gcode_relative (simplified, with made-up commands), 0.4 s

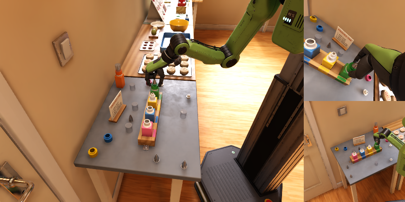R 494 -263 115, 0 0 -100, 92 -38 0, 18, tips 16 23 125, 16 66 126, 6 44 70, -10 42 62. Base. Camera 698 462 657, -19 -73 -65, -96 27 -2

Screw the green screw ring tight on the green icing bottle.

G91 G1 X-0.2 Y0.3 Z0.1 A-0.1 B0.1 C0.0 S24.1
M100 (thumb) -7.3 -14.3 2.1
M100 (index) 2.8 14.2 2.2
